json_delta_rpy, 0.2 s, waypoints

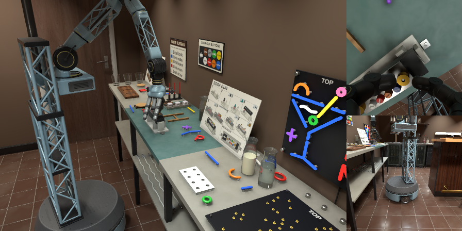R 447 -374 1009, 0 0 -100, -81 -59 -1, 24, tips 0 -25 158, 30 124 158, 0 23 160, -30 122 159. Base. Camera -292 -1567 1554, 54 76 -37, 81 -58 0

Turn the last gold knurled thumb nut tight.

{"arm": {"position": {"x": 0.1, "y": 0.0, "z": 3.4}, "grip": 0.17, "thumb": {"thumb_x": 0.0, "thumb_y": -1.4, "thumb_z": 0.0}, "index": {"index_x": 0.0, "index_y": 0.4, "index_z": -0.3}, "middle": {"middle_x": 0.0, "middle_y": 1.4, "middle_z": -0.1}, "ring": {"ring_x": 0.0, "ring_y": 2.2, "ring_z": -1.6}}, "base": {"forward": 0.0, "left": -0.1, "turn_left": 0.0}}
